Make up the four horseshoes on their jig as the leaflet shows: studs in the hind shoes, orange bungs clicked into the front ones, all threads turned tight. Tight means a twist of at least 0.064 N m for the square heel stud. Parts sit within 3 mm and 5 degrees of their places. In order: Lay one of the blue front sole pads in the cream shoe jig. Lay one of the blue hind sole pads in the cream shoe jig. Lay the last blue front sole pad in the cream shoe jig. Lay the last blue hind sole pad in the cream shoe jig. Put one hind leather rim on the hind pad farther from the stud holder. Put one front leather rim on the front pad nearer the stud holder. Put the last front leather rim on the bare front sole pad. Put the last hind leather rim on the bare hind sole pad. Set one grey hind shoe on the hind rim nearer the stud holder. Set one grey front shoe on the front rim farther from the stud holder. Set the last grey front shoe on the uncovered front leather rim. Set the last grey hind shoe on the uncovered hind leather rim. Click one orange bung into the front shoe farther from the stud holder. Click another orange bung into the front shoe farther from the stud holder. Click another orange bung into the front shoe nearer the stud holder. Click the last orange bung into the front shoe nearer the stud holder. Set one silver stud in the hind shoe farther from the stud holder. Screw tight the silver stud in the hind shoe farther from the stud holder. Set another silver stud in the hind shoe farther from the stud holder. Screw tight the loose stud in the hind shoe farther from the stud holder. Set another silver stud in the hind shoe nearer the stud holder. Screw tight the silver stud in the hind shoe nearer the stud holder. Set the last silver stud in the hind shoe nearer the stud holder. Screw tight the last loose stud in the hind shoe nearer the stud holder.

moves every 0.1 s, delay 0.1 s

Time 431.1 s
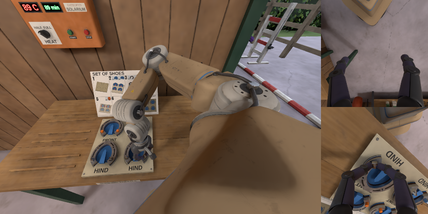C544 R483636310500600501411500454009t500488646i500513646e502541352 L399626205500600500510500401126t500574647i500427647e392531159 E444544

R501499500500556500500
R501499500500544500500
R501498500500521500500
hold
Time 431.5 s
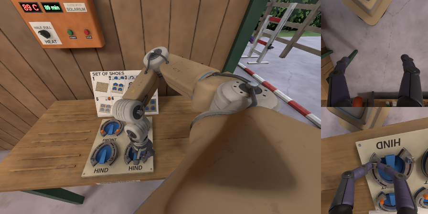C544 R483636310500600500403500523009t500488646i500513646e502542353 L399626205500600500510500401126t500574647i500427647e392531159 E444544

hold
Rt500509496i500488495
Rt500503499i500496499
Rt500499500i500501500
Rt500497500i500503500
Rt500495500i500505500
Rt500492500i500508500
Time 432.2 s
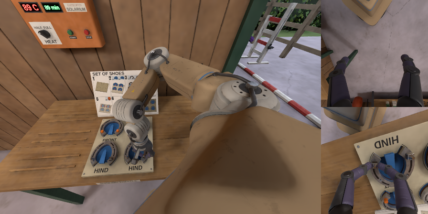C544 R483636310500600500403500524014t500485646i500515646e502542352 L399626205500600500510500401126t500574647i500427647e392531159 E444544

Rt500494500i500505500
Rt500497500
R501499499500496500500
R501499499500476500500
